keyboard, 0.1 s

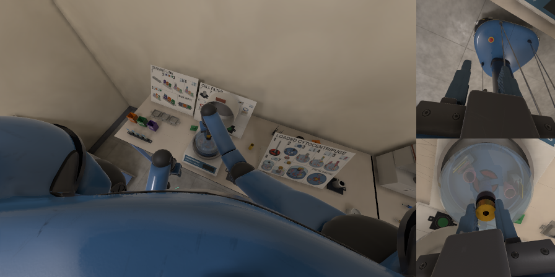R 3 739 420, 0 100 0, -99 0 -14, 29. L -176 734 182, 0 100 0, 99 0 -14, 44. Base. Camera 954, 0 88 47, 100 0 0

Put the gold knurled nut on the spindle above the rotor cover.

R> f1 x29
